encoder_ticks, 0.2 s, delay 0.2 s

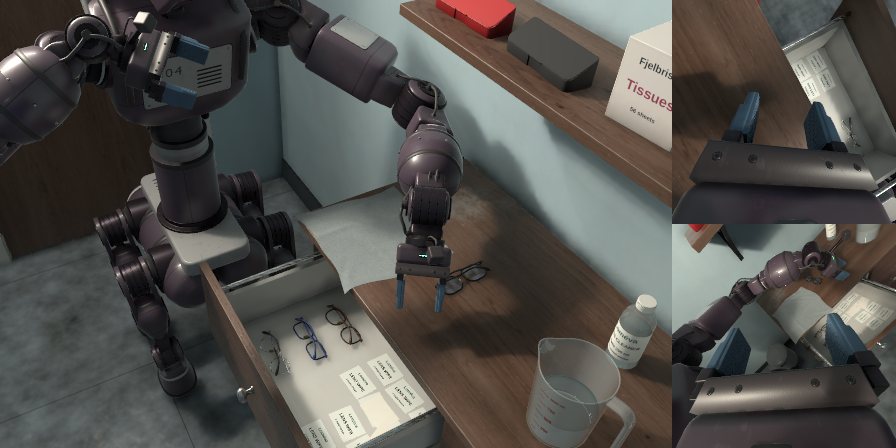R joints 79 65 -19 143 80 -62 -125, 469 -61 1255, 43 82 -38, 80 -54 -27, 94. L joints 72 48 -46 76 -112 53 -2, 838 184 918, 53 -38 -76, -61 -79 -3, 57. Torso joints 177. Camera 1466 -337 1826, -65 36 -67, 48 88 1
2949,2783,1836,3675,2957,1345,623,94,2863,2595,1521,2910,775,2646,2025,57,177

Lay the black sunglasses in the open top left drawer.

2950,2783,1836,3675,2956,1345,623,94,2836,2640,1561,2873,992,2705,1688,57,176
